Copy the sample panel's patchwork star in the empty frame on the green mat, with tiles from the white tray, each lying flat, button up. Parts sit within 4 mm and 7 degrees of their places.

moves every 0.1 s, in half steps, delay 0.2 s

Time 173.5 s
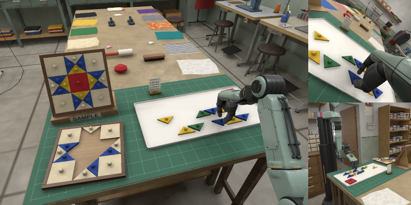C538 R575635395500600500477500597008t520536649i521575651m507552589r486549579e591617291

Rt500504500i501494500
Rt500502499i500496498
R500500498t500505498i500493497m501500498r500500498
R500488498t501510497i501490496m501500496r500500496
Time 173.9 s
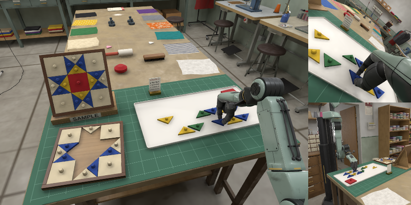C538 R575636396500600500477500597002t520539649i522569651m507552589r486549579e591617290

R498472500
R492458500m500500496r500500497
R482448498498496500500m500500496r500500497
R456452496498486500500m500500496r500501497
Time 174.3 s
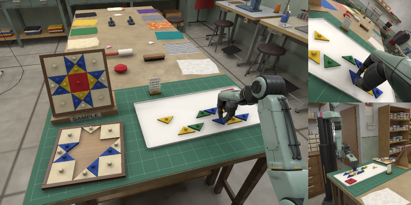C538 R575634395500600500477500597001t520540648i522568650m508552586r486549576e591617291

R428464491500478500500m500500496r500501497
R409478486500472500500m500500496r500501497
R399490484500470500500
R397498485500470502500m500500497r500501497
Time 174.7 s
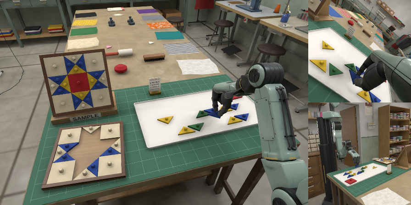C538 R566624394500600500468500595001t520540648i522568650m508553581r486549572e589617298

R397500485500468502500
R397500485500468502500m500501498r500501498
R395500483500470502500
R397502483500470502500
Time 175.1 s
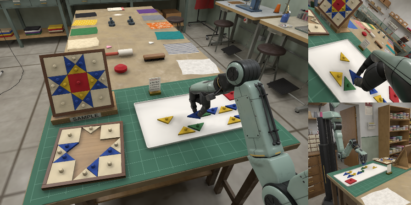C538 R543622391501600500447500585001t520540648i522568650m508553577r486551569e585616302

R395502485500468502500
R395500485500468502500
R397500485500470502500
R397500485499470504500
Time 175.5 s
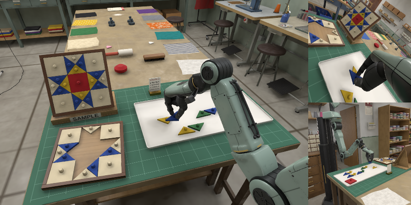C538 R520623388501600500429501570002t520540648i522568650m508554576r486551568e578614308

R395500485499468504500
R397500485500468502500
R395500485500468502500
R395500485500470502500
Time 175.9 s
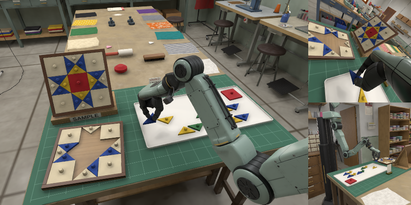C538 R497623384501600500414501551002t520540648i522568650m508554576r486551568e568610314

R397500483500470502500
R397498483501470504500
R397498485501470504500
R395500485500468502500
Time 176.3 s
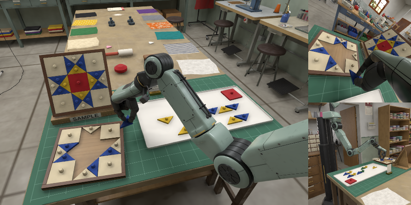C538 R474623381502600500404502529002t520540648i522568650m508554576r486551568e556604321

R397502485500470502500
R402504487501472502500
R413506487501474504500
R430514491499480504500
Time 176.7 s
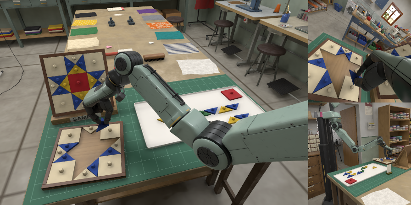C538 R450623378501600500400502506002t520540648i522568650m508554576r486551568e541593328

R452524495500486502500
R476530498
R494528501
R502516500
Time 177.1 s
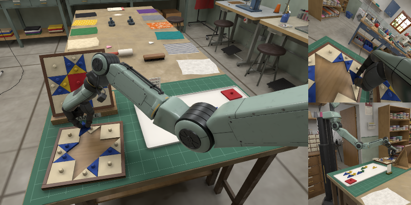C538 R435626376502600499401501490002t520540648i522568650m508554576r486551568e530582332

R502504500501500502500
hold
R500502500
hold
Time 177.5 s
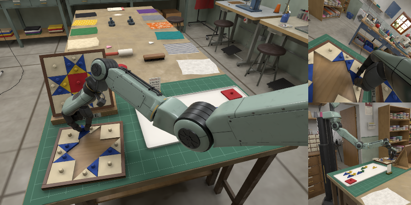C538 R434630375500600500401500489002t520540648i522568650m508554576r486551568e530583331

hold
hold
R500510500500496500500
R499520498500494500500
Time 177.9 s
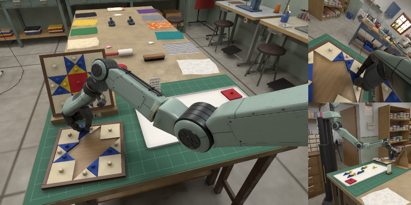C538 R434630376500600500401500489002t520540648i522568650m508554576r486551568e530583331

R498522500500496500500
R498518500
R497512503
R497508505
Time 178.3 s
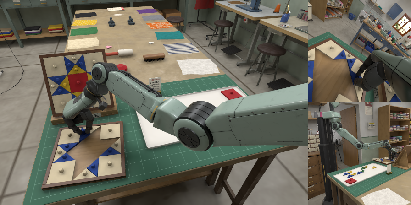C538 R433634375500600500401500486002t520540648i522568650m508554576r486551568e530582332

R496504507
R497504505
R497502503
R500502502
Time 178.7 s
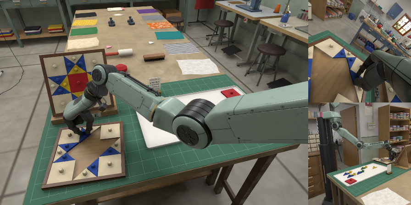C538 R433636377500600500401500486002t520540648i522568650m508554576r486551568e529581332

R500502500
hold
hold
Rt500505499i501495499
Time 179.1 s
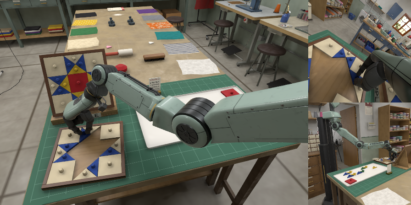C538 R432636377500600500401500486002t520540648i522568650m508554576r486551568e529580333

Rt500501500i500500501
Rt500499500i500501500
hold
Rt500500499i499502499
Rt500499500i499502500
Rt500496500i499507500m500500501r500500501
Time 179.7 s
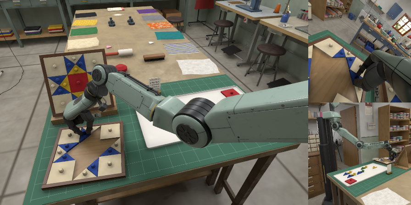C538 R433636377500600500401500486004t519538649i522568650m508554576r486551568e529580333

Rt500493500i498512500m500499506r500498506
Ri498513500m500499505r500497508
Rt500498500i498511500m499499509r500498508
R500490500t500502500r500500506
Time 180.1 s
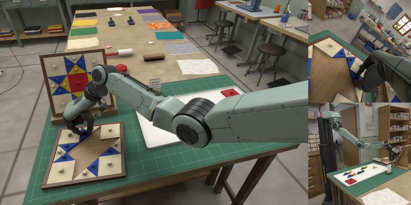C538 R433636377500600500401500486010t519534649i521573649m508553578r486550570e529580333

R502472500m500500506
R514460503500504500500t500502500i500497500r500500502
R535454510500510500500i500495500
R560462516498516500500i500495500m500500501
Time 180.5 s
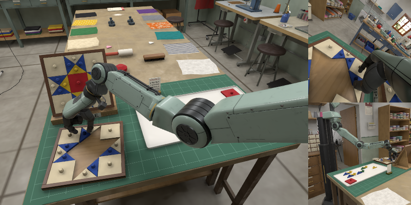C538 R433633377500600500401500486016t519533648i520584650m508552587r486549579e529581333

R583478524498522500500
R594492527500526500500i500498500
R602498529500530498500
R606500530499530498500
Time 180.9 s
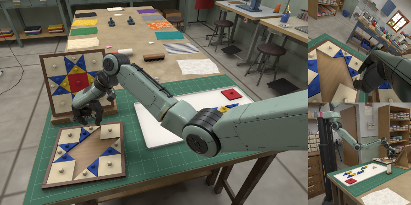C538 R445625380499600500400499498013t519534648i520579650m508552589r486548579e538589331

R606502530499530498500
R604502529499530498500
R604502529499530498500
R606502530499530498500
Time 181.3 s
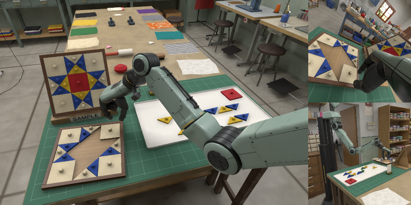C538 R468625386499600500402499521012t519534648i520578650m508552589r486548579e553600326

R606500530500530498500
R606500530500532498500
R606502530499532498500
R606502530499530498500
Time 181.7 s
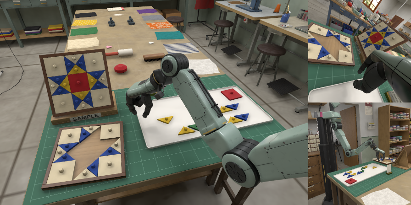C538 R491625392499600500410499543012t519534648i520578650m508552589r486548579e565607321

R606502530500530498500
R606500530500530498500
R606500530499530496500
R606502532499530496500
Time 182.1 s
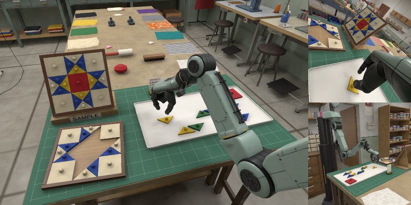C538 R514625398499600500422499563012t519534648i520578650m508552589r486548579e575611316

R606502532500530498500
R606502530500532498500
R606500528500532498500
R604502529500530498500
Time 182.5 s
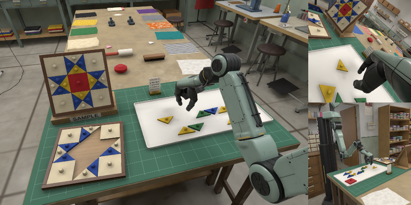C538 R538625405499600500439500579012t519534648i520578650m508552589r486548579e582613314

R596504527500528498500
R585512524499524498500
R566522518500518498500
R540528512500512498500
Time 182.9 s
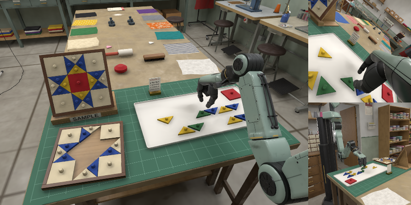C538 R560625410499600500458500591012t519534648i520578650m508552589r486548579e587613313

R517532504500506498500
R504524501
R500512500
hold
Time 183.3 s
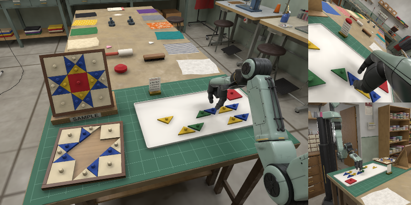C538 R570631413499600500467500594012t519534648i520578650m508552589r486548579e589614311

hold
hold
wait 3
R500510500t500502500i500498500
R500520500t500504500i500497500
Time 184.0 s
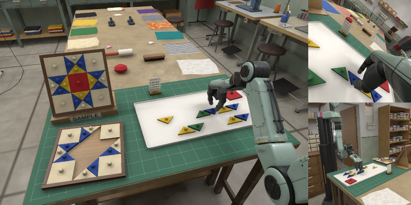C538 R570633413500600500467500594012t519534648i520578650m508552589r486548579e589614310

R500520498t500504500i500496500
R500512500t500504500i500496500
R500506500t500504500i500496500
Rt500504500i500496500
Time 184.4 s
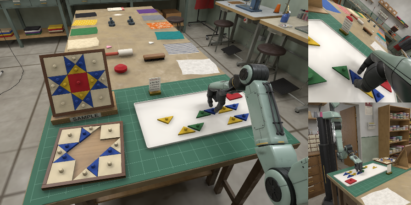C538 R570636413500600500467500594008t519537649i521576650m508552589r486548579e589615308

Rt500504500i500496500
R500498500t500504500i500498500
R500488500t500501500
R498472500t501504498i501495498m500500499r500500499
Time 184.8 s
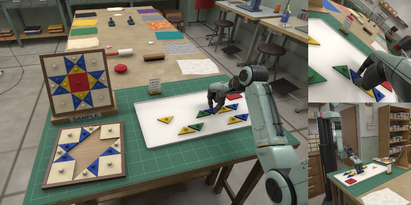C538 R570636413500600500467500594002t520541649i521572650m508552589r486548579e590615308

R493456496500498500500t501508497i502491497m500500496r500500496
R482446489500494500500t501510497i502490497
R457452475498486500500m500500496r500500496
R431464463498480500500m500500496r500500497
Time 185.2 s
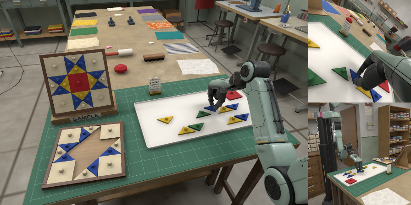C538 R570631413500600500467500594001t520541648i522570650m508552588r486548578e589614310

R415480453500474500500m500500496r500500497
R408494447500472500500m500500496r500501497
R406500445498470501500
R406500446498470501500m500500496r500501497
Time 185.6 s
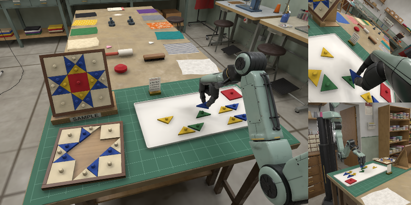C538 R556623405501600500453500588000t520542648i522570650m508552582r486548573e586614311

R406500446500470502500
R404500446500470502500m500501497r500501497
R404500444500470502500
R406500445498470501500
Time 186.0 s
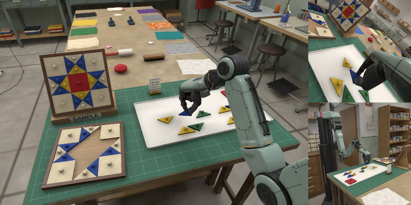C538 R535622393501600500435500576000t520542648i522570650m508552578r486550570e582614307

R406502446498470501500m500501499r500501499
R404500448500472502500
R404500446500472502500
R406500446500470502500
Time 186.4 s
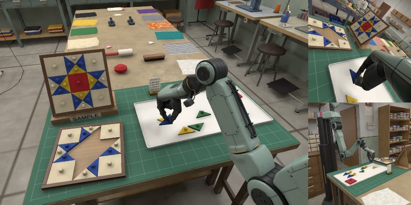C538 R514622381501600500419501559001t520542648i522570650m508554576r486551568e577614307

R406500446500470502500
R406500446500470502500
R404500446498470501500
R404500446497470503500
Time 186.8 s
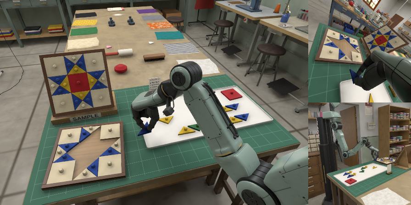C538 R493622369501600501408501540001t520542648i522570650m508554576r486551567e569612308

R404500446499472504500
R406500446500472502500
R406498446500470502500
R405500448500470502500
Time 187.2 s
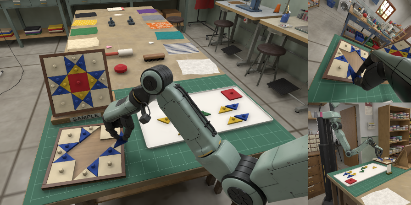C538 R471623357501600500402501518001t520542648i522570650m508554576r486551567e559609310

R409502449500472502500
R417506453499476504500
R435516464499480504500
R453524474500486502500
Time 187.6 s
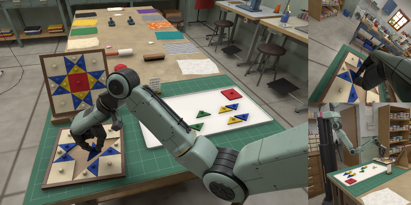C538 R451623346501600500400501495001t520542648i522570650m508554576r486551567e546603312

R474528488500492502500
R493528496
R501518502
hold
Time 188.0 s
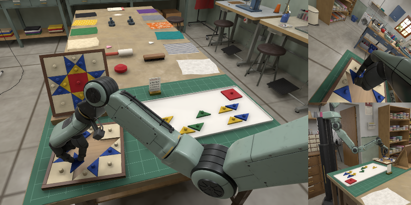C538 R440627340501600500401501484001t520542648i522570650m508554576r486551567e539599312

hold
R500500500
hold
hold
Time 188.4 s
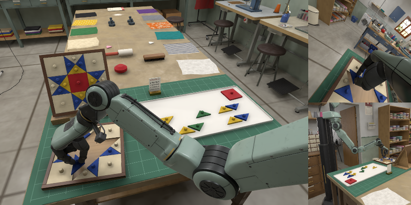C538 R440630340500600500401500484001t520542648i522570650m508554576r486551567e540600311

hold
R500510500
R502520500500498500500
R502522500
R500520500500498500500
R499514496
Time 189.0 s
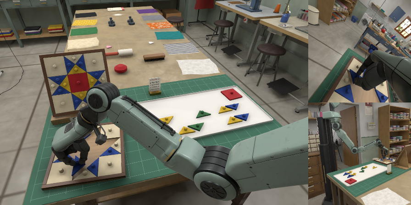C538 R440632340500600500401500483001t520542648i522570650m508554576r486551567e541600311

R498508493t502509497
R498504491
R500502492
R499502496
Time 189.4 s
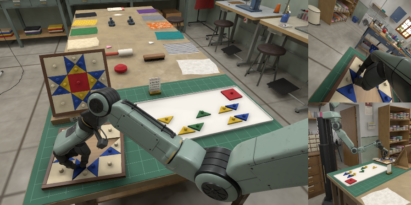C538 R440635339500600500402500482001t520542648i522570650m508554576r486551567e541601310

hold
R500502500
hold
hold
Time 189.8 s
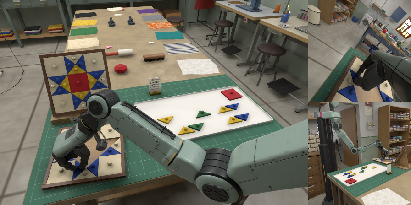C538 R439636338500600500402500482001t520542648i522570650m508554576r486551567e542601310

hold
Rt501505499i500496499
Rt499500500i500499500
Rt500499500i500501500
hold
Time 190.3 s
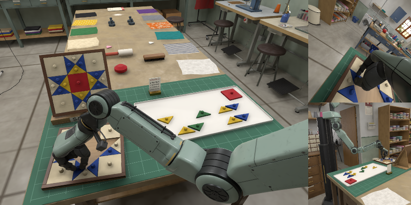C538 R439636338500600500402500482001t520542648i522570650m508554576r486551567e542601310

Rt501500500i500501500
Rt501499500i500502500
Rt500495500i499506500m500500501r500500501
Rt500494500i499508500m500500502r500498506
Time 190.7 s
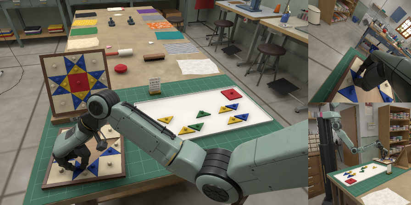C538 R439636338500600500402500482004t520540649i522571650m508554576r486551567e542601310

Rt499496500i498508500m500498508r500497508
Ri498506500m500499505r500497508
R500490500m499499508r500499506
R500474500m499500506r500500504
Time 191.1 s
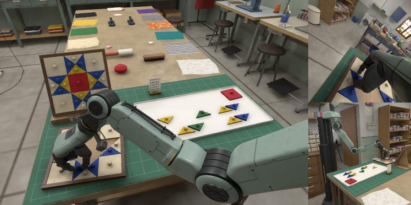C538 R439636338500600500402500482012t520534649i521578650m508553579r486549573e542601310

R511460505500504500500i500498500m500500506
R532454514500510500500i501496500
R558462524500514500500m500500502r500500501
R579476531500520500500i500498500
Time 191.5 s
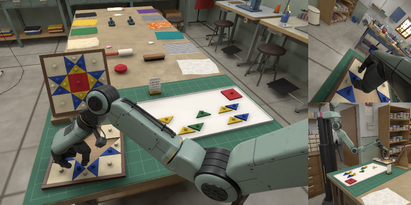C538 R440631338500600500401500484014t520534649i520582650m508552587r486548579e541601310

R592490537500524498500
R597498540499526498500
R599502540499526498500
R601502541500526498500
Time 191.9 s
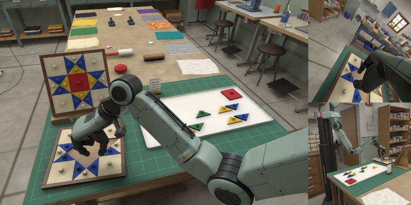C538 R457625345499600500400499498012t520534649i521579650m508552589r486548580e552606309

R599502540500526498500
R599502540500526498500
R599502540500526498500
R599502540499526498500
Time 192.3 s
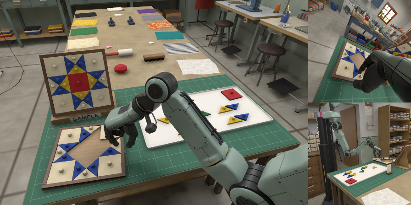C538 R479625354499600500402499519012t520534649i520579650m508552589r486548580e566612305

R599502540499526498500
R599502540501526496500
R599502540501526496500
R599502540500526498500
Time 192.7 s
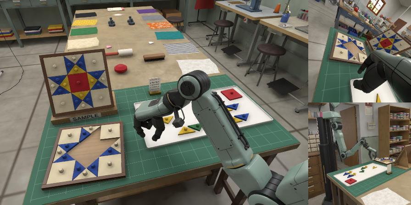C538 R501625362498600500407499538012t520534649i520579650m508552589r486548580e577615301

R601502543500526498500
R601502543499526498500
R599502540499526498500
R599502540501526496500
